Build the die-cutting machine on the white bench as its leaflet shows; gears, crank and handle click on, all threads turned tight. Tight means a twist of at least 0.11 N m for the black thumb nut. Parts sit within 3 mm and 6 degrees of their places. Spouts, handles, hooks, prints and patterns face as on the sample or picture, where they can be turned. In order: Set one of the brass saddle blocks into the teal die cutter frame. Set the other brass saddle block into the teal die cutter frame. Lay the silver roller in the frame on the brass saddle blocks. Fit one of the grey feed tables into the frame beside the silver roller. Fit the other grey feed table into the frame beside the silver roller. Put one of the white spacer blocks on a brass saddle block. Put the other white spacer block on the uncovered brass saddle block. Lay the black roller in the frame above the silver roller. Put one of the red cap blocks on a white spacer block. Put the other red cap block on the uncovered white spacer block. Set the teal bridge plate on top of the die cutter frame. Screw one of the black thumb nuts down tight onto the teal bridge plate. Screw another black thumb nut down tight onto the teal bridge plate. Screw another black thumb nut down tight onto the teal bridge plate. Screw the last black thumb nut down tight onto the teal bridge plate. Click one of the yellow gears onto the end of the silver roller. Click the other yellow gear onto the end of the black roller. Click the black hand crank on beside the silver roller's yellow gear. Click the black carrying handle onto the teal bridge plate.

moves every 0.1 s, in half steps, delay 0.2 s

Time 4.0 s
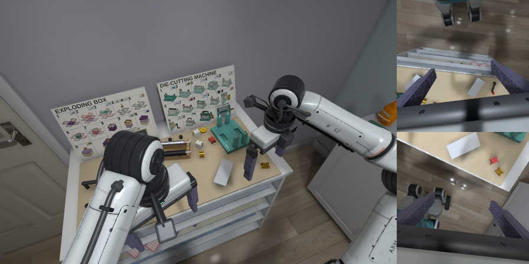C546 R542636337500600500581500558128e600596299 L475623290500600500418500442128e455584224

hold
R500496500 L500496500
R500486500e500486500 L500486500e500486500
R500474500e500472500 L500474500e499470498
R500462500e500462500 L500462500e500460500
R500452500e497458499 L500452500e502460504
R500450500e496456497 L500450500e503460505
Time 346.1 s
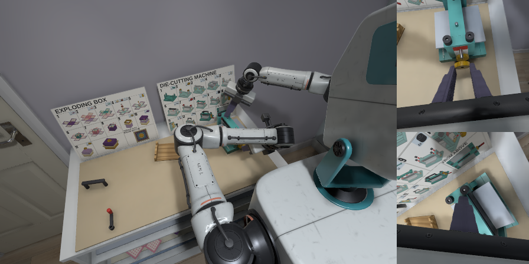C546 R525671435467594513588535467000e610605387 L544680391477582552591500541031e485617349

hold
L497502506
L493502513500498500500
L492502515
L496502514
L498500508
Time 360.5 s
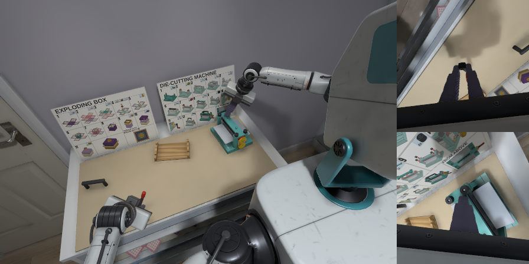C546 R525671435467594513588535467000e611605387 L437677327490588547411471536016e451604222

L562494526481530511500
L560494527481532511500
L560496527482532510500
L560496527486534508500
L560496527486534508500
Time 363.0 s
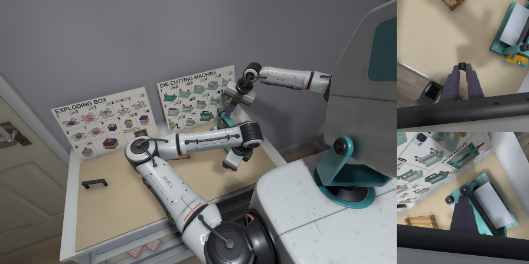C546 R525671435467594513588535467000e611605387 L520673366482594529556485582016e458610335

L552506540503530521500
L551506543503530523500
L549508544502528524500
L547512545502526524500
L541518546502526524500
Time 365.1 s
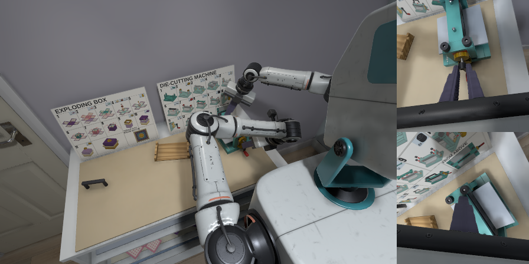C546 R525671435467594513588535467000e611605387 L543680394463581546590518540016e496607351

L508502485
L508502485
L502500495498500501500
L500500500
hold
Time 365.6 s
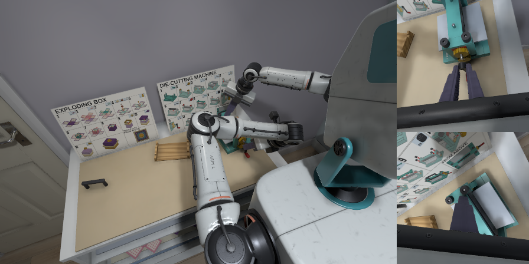C546 R525671435467594513588535467000e611605387 L544680392463580547590518540016e496607351

hold
L497500506
L493500513501500497500
L491500516
L494502515500500500500
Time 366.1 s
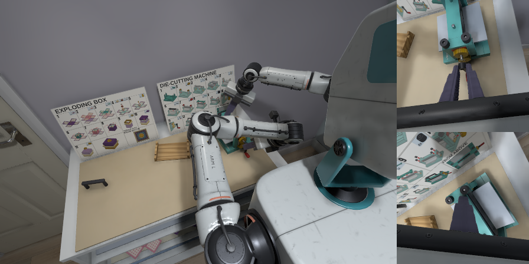C546 R525671435467594513588535467000e611605387 L543680392462580546590519540016e497607351

L496502509
hold
hold
L502502495
L508502485
L508502485
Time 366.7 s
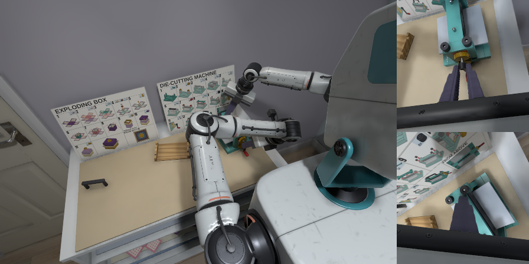C546 R525671435467594513588535467000e611605387 L543680394463581546590518540016e495607351

L503500494
hold
hold
L496502509
L492502515
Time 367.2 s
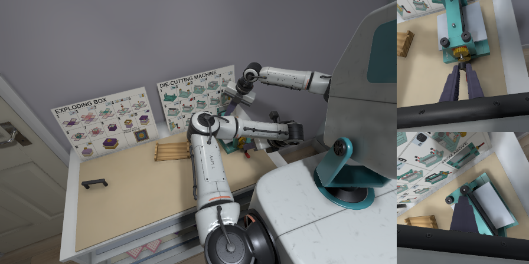C546 R525671435467594513588535467000e611605387 L544680391463580546590518540016e496607351

L492502515
L493502513
hold
L497500504
L499500503
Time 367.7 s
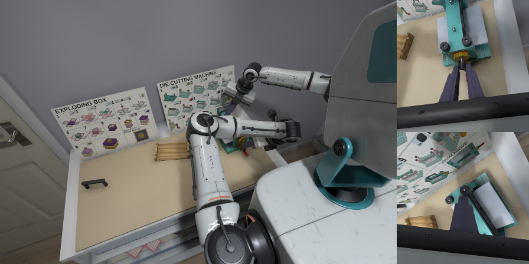C546 R525671435467594513588535467000e611605387 L543680394463581546590518540016e496608351

hold
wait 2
R500514496 L497500506
R501516493 L493500513
R501518493 L492500515503500501500
R501520490 L494500515
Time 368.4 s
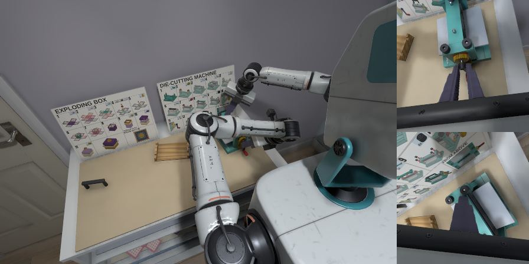C546 R525671435467593513588535467000e611605387 L542680395463581546590518540016e495608351

R503522489 L493500517
R502524487 L493500520
hold
L492498518505502502500
hold
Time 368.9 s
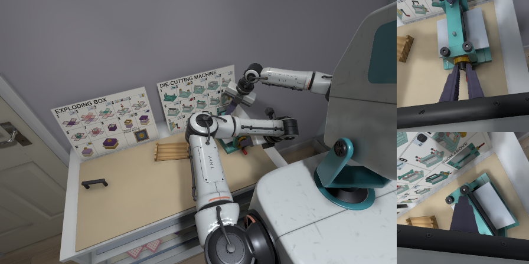C546 R525671435466593515587537467000e612605387 L541680397463581546589518541016e495608351

hold
R504526486 L490498519
L487498523e497494499
R505528484 L487498526e497494499
L486498528506500503500e495494498
L484498529
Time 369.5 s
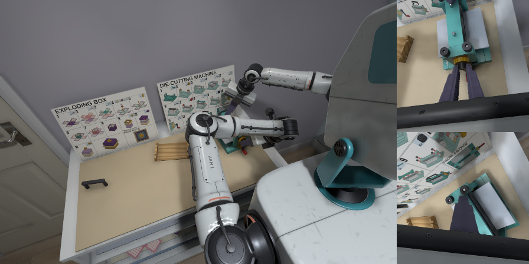C546 R525671435466593515587537467000e612605387 L541680397463581546590518540016e495607351

R506530481 L483498532
R506532481 L482498535
L482498537508500502500
R506534478 L480498538
L479498541
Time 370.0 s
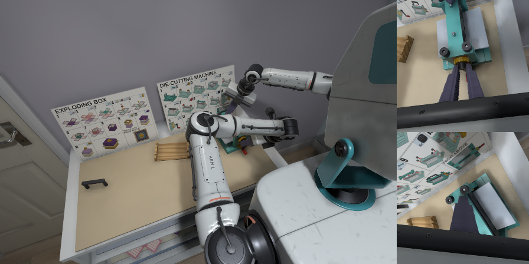C546 R525671435465592516586538467000e613605388 L542680397463581546590519540016e496607351

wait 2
L479498541
hold
L480498538
R505528484 L485498526508500502500
R500522488 L490498515505500502500
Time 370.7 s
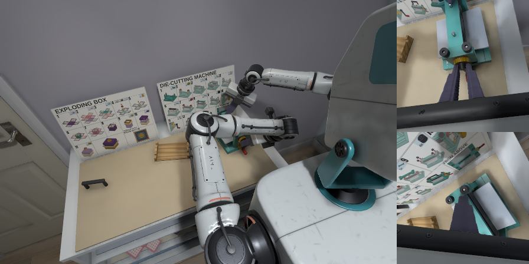C546 R525671435465592517586539467000e613605388 L541680397463581545590519540016e495607351

R501518493 L495500507504500500500
R500514496 L499500498503500501500
R498514496 L502500495
L504500491
hold
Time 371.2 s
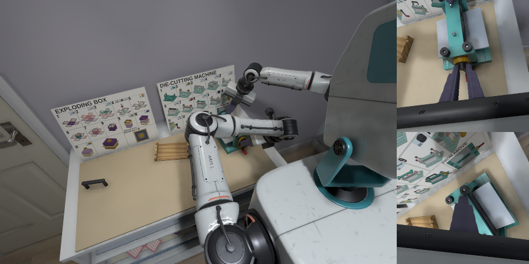C546 R525671435467593513587536467000e611605387 L541680397463581546590518540016e495607351

hold
L500500500
L497500504500498500515
L498500505
hold
L498500501500500500500
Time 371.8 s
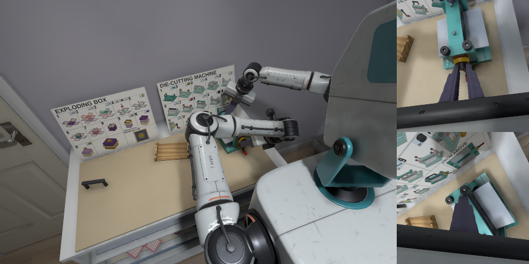C546 R525671435467594513588535467000e611605387 L542680396463580546590518540016e495607351

hold
hold
hold
hold
R498486496 L510480490
R504458495 L514458476499498498500
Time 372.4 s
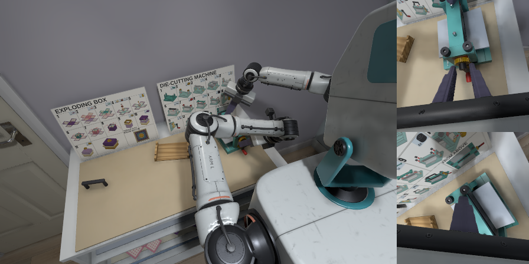C546 R525671435467594513588535467000e611605387 L541680397462580546590518541031e495607351

R531438494497502495500 L492442468500492496500
R567442493494506489540 L459438467501486493503e455452484
R590458494492508486500 L430450472499482489500e429454475
R604470491491508484500 L410466474499480489500
R612478492491508484500 L401478472499478489500
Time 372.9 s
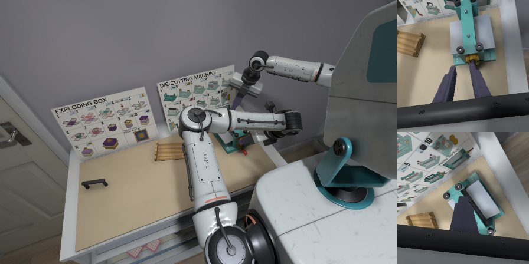C546 R534659434473596511588529464000e615599387 L537667390463582544587514547031e491600349

R613482491491508484500 L397484474497478490500
R615484490491508484500 L396488477498478492500
R615486490491508484500e560480485 L396490477500478491500
R616488491490508482500 L396492477500478491500
R612488492493508483500 L396494477498478492500
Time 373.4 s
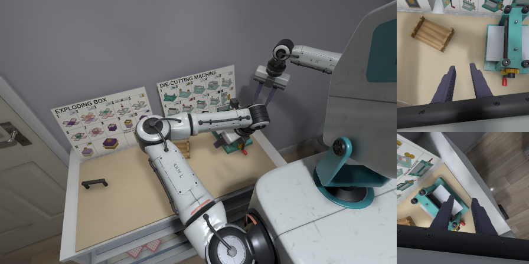C546 R565654431487599505588514455040e633594385 L510662383464586536577506563034e465597338

R591492491495506487500 L397498479498478492500e434504429
R568496495496506489500 L397500479499478494500
R535498497 L395500479499478494500
L395502478499478494500
R500500500 L395502479499478494500
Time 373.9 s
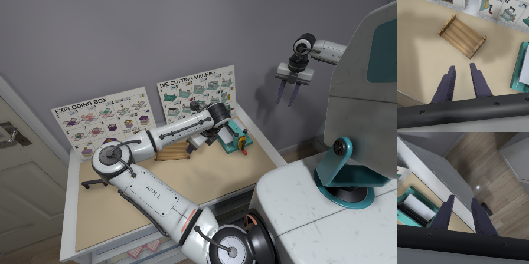C546 R589651429499600501586501449040e647591381 L481661377465589528563501578034e444599318

L397504479499478494500
L397504479499478494500
L395504479498478496500e479510441
L396506481498478496500e486504449
L396508481500478496500
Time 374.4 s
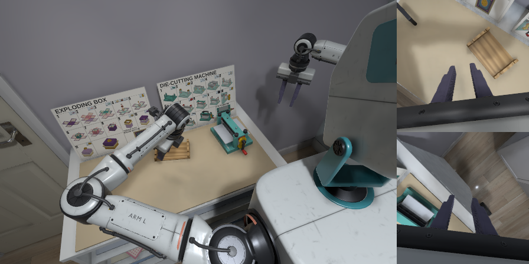C546 R589651429500600501586501449040e647591380 L452662372466592519546498589034e433604298

L396510481500478496500
L396512481498478496500
L398514480498476496500
L398514480499476498500
L398516480499478498500
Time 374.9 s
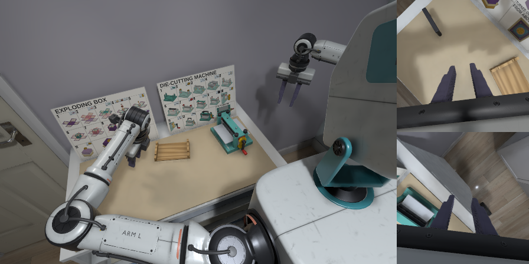C546 R589651429500600501586501449040e647591380 L423664367467594511526498597034e430607287

L398520480499478498500e500502496
L399524482499478498500e501498506
L400526484500478500500
L403534485500476500500
L412542484498478501500
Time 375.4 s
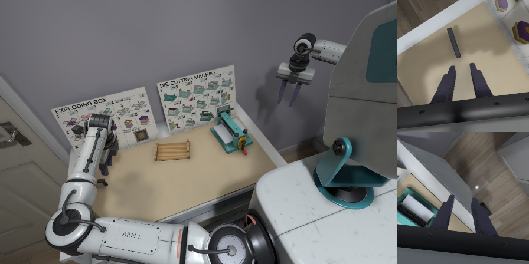C546 R589651429500600501586501449040e647591380 L395670361469595502504499600034e430608285

L437544489498482501500
L463542495500488500500
L484526500501494502500
hold
hold
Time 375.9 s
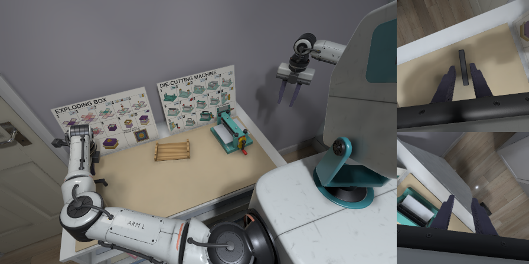C546 R589651429500600501586501449040e647591380 L378681358470595496487500599034e431612293

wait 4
L501500502
hold
hold
hold
L500520500
L500538500499502498500
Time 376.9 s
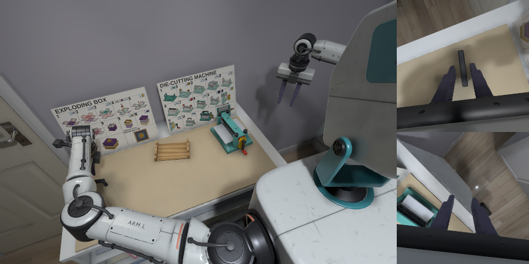C546 R589651429500600501586501449040e647591380 L378681358469595496487500599034e431612293

L500538500
L501528502
hold
L500504500
hold
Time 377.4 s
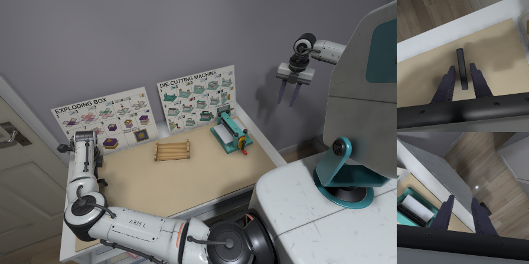C546 R589651429500600501586501449040e647591380 L378689358470595496488500599034e431615294

L500500500500500500466
hold
hold
L500500500
hold
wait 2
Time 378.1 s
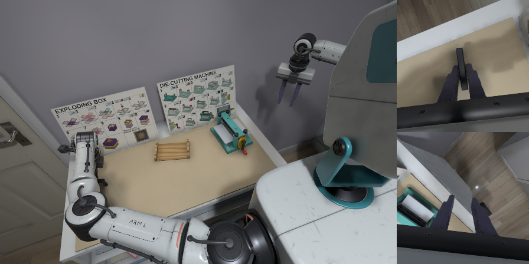C546 R589651429500600501586501449040e647591380 L378689358470595496488500599014e431615294

hold
L505474502500504500500
L515446506500508500500
L541434516499512498500
L567438527498518496500e500470496
L584444536498522496500
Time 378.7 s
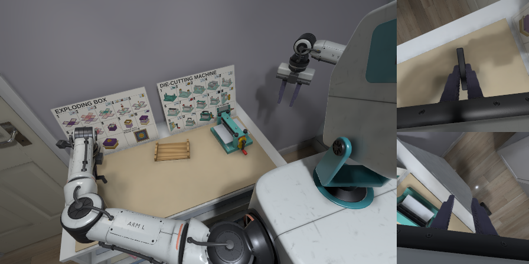C546 R589651429500600501586501449040e647591380 L380682359470595498492500600014e431613293

L592452539498522496500
L594462540500522496500
L594466540500522496500
L597468540498522496500
L598470542498524496500
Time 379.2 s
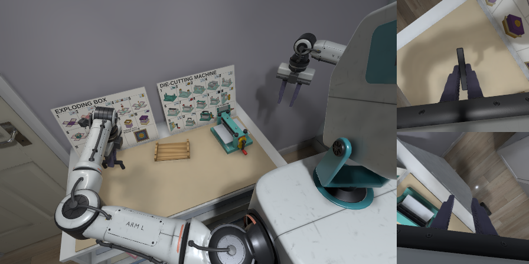C546 R589651429500600501586501449040e647591380 L404668369472596503513501599014e431607292

L598472542500524496500e511482533
L597474540501522497500e514480538
L597476540501522497500e517480539
L598478542501522497500
L600478541499522498500
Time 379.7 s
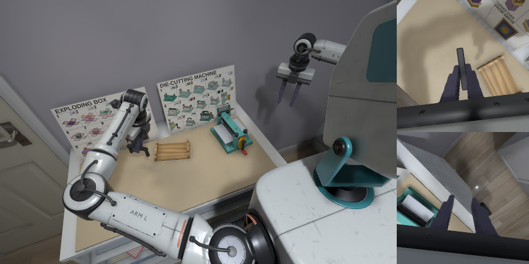C546 R589651429500600501586501449040e647591380 L431660380475597508534501594014e434603300

L600480541499522498500
L598482542501524497500
L598484542502524499500
L600486541502522499500e539484554
L601486543502522499500e542484552
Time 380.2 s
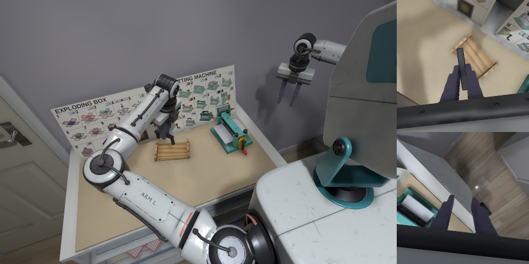C546 R589651429500600501586501449040e647591380 L458654392479597513554500584014e441600314

L599486544502522499500e547486552
L599488544503522501500e551490552
L601490543503524501500e558486553
L601492543503524501500
L601494543503522501500
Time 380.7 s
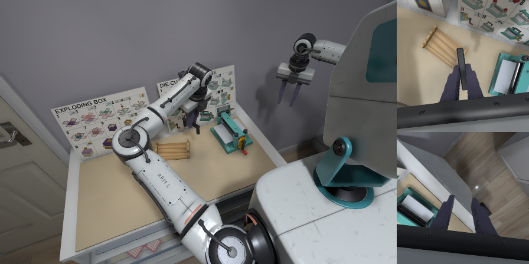C546 R589651429500600501586501449040e647591380 L486651403482597518570500571014e454596329

L601498543503522501500
L601502543503524501500
L598508542504524503500
L595520541504522503500e575506534
L587532539504520503500e573510529
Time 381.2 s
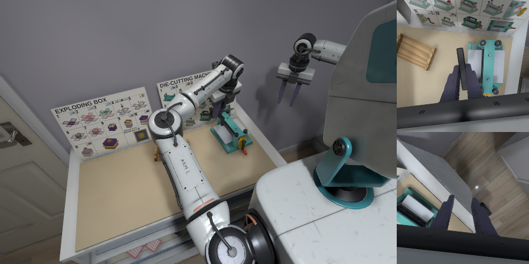C546 R589651429500600501586501449040e647591380 L514651415485596523584500554014e473595342

L559542525503516501500
L526546511502510499500
L505530504502504499500
hold
hold
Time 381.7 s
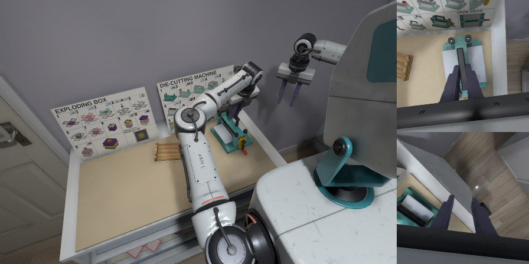C546 R589651429500600501586501449040e647591380 L530660421487596527591501541014e488599349

hold
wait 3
L499498498
hold
L500500500
hold
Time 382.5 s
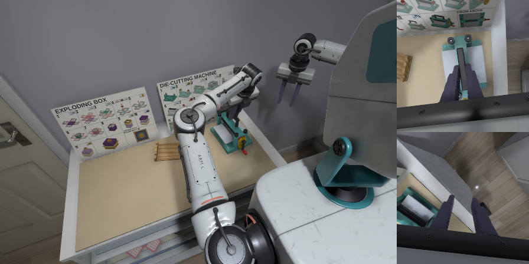C546 R589651429500600501586501449040e647591380 L530661421487595527591500542014e487600349

hold
L500508500
L498516501502502499500
L498518501
L498514501
L500512500
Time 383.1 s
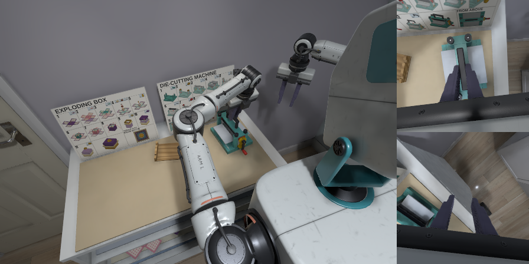C546 R589651429500600501586501449040e647591380 L530663422488595528591500541014e486601349

L500506500
hold
hold
L500506500
L500514500
L499520498
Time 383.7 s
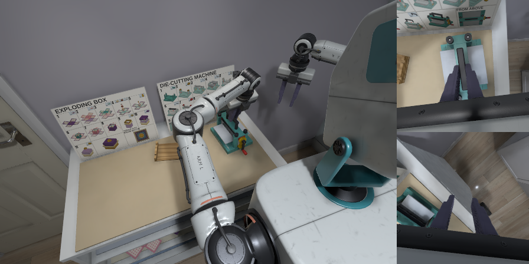C546 R589651429500600501586501449040e647591380 L530664422488595528591500541014e486602349

L499526498
L499526498496500502500
hold
hold
L499528498
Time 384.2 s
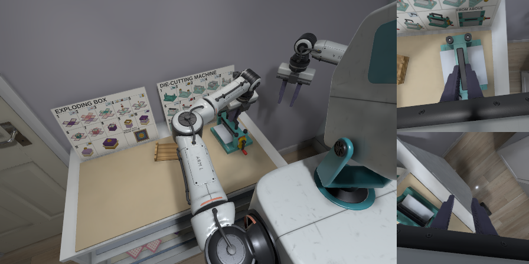C546 R589651429500600501586501449040e647591380 L530665422488595529591499541014e486602349

L499530498
L499534498
L499536498
L499538498
L499540498496500500500
L499542498
L499544498
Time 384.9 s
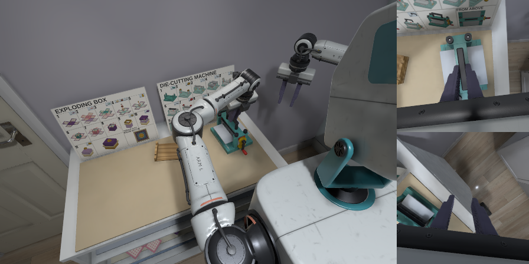C546 R589651428500600501586501449040e647591380 L530665422488595529591499541014e486603349

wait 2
L500528500
L500512500496500502500
L500502500
L500496500498500501500
L500494500
hold
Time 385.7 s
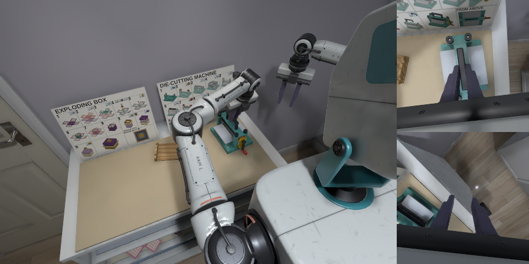C546 R589651429500600501586501449040e647591380 L530665422488595529591499541014e486603349

hold
L500496500
L500500500498500501517
hold
hold
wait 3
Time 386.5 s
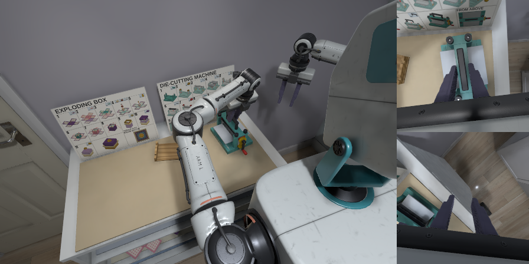C546 R589651429500600501586501449040e647591380 L530665422488595528591499541031e486603349

hold
hold
L499502498
L499504498
L500502500
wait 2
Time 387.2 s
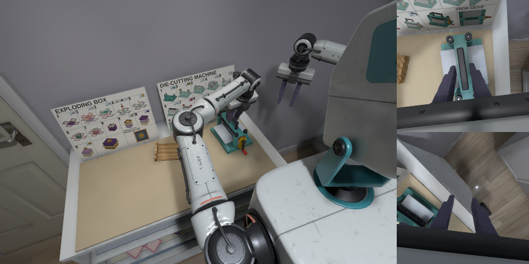C546 R589651429500600501586501449040e647591380 L530665421488595528591500541031e486603349

hold
L500478500e500482496
L499456498
L494444485
L486442471500500500539
L475440454
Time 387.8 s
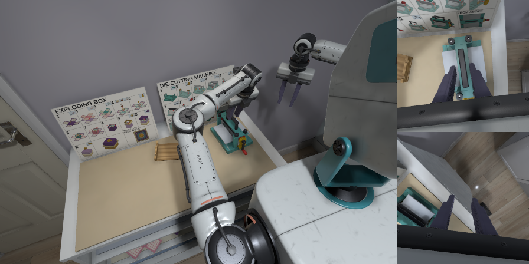C546 R589651429500600501586501449040e647591380 L530659421487595528591500541031e486599348

L469442439
L465444432
L466448434e448468462
L473460446
L481474460
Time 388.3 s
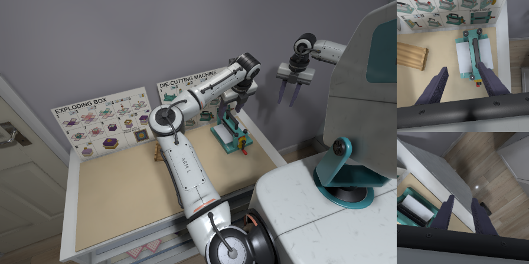C546 R589651429500600501586501449040e647591380 L522643407488595529591500541070e474591342

L489488479
hold
L500500500
hold
hold
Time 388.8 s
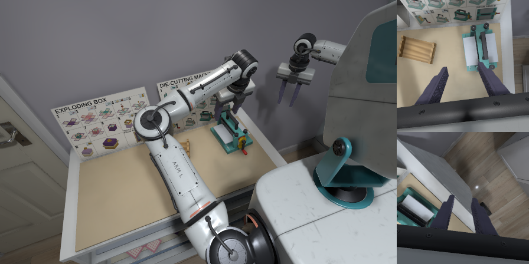C546 R589651429500600501586501449040e647591380 L519638400488595528591500541070e468588337

hold
hold
hold
hold
hold
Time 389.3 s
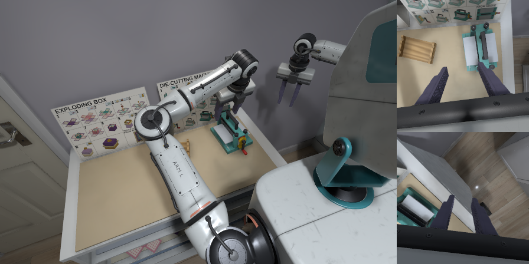C546 R589651429500600501586501449040e647591380 L519638400487595528591500541070e468588337

hold
hold
hold
